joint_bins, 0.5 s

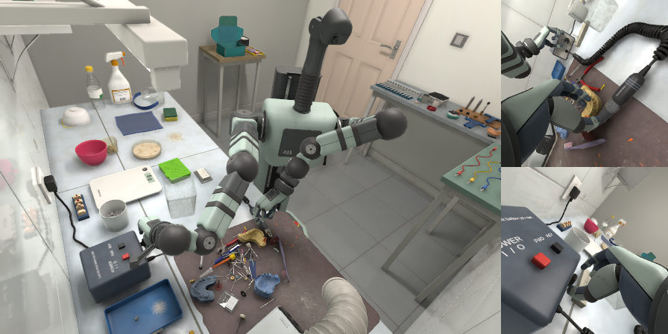R joints 100 -1 -41 48 63 -85 69, 475 -496 69, -14 -28 -95, -83 -50 27, 24, tips 12 14 104, 12 64 105, 6 37 62, -8 34 55. L joints 128 -2 69 113 38 7 -40, 380 -139 59, 14 7 -99, -41 91 0, 30, tips 13 -18 105, 20 -61 105, 5 -60 105, -8 -34 56. Torso joints 576. Base. Camera 942 -295 728, -77 12 -62, 6 99 11

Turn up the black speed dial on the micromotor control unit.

125 133 141 128 134 139 130 70 128 128 128 128 127 128 128 128 128 128 128 128 128 128 128 128 128 128 128 94 128 128 128 128 128 128 128 128 128 128 128 128 128 128 128 128
